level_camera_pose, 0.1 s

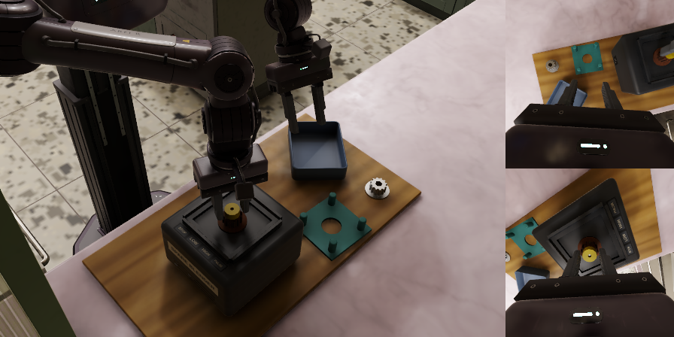R -28 735 576, 0 100 0, -94 0 -35, 35. L 110 697 752, 20 88 -43, -90 0 -43, 47. Base. Camera 904, 1 74 67, 100 -1 0
R493684394500600500406500465035 L527674438520588457410500457047 B500500500

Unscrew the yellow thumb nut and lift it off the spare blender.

R493684394500600500403500474000
